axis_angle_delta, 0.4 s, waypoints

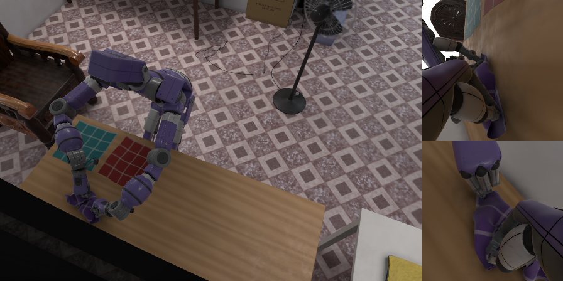R 634 -21 813, 0 0 -100, 90 43 0, 0, tips 14 44 122, 17 52 123, 7 45 63, -10 43 56. L 705 86 814, 56 -32 -76, 50 86 0, 0, tips 13 -45 125, 16 -53 126, 7 -45 63, -10 -43 56. Base. Camera 826 741 2184, -47 -22 -86, -44 90 1

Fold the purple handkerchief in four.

right position: -0.3 -0.8 2.5; rotation: -0.61 0.75 -0.28 0.1; thumb: 0.4 2.0 -0.9; index: 0.4 -2.0 -1.0; middle: 0.0 0.0 0.1; ring: 0.0 0.0 0.0
left position: 0.0 0.1 -0.3; rotation: -0.18 0.96 0.19 0.3; gripper: 0.1; thumb: 0.6 -2.9 -1.4; index: 0.7 3.2 -1.7; middle: 0.0 0.0 0.0; ring: 0.0 0.0 0.0
base: 0.0 0.0 0.0
